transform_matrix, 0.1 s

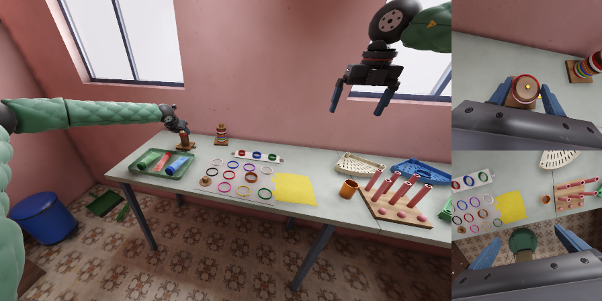R 711 -235 374, 0 0 -100, 0 -100 0, 110. L 934 483 105, 64 -3 -77, -4 -100 0, 59. Base. Camera 149 24 542, 81 21 -55, 25 -97 0
right matrix: 1.000 0.000 -0.002 0.711 0.000 -1.000 -0.002 -0.235 -0.002 0.002 -1.000 0.374; gripper: 0.110
left matrix: 0.767 -0.045 0.641 0.934 -0.032 -0.999 -0.031 0.483 0.641 0.003 -0.767 0.105; gripper: 0.059
base: 0.000 0.000 0.000

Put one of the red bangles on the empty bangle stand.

right matrix: 1.000 0.000 -0.001 0.711 0.000 -1.000 -0.001 -0.235 -0.001 0.001 -1.000 0.374
left matrix: 0.766 -0.045 0.641 0.933 -0.033 -0.999 -0.031 0.483 0.642 0.003 -0.767 0.068; gripper: 0.056
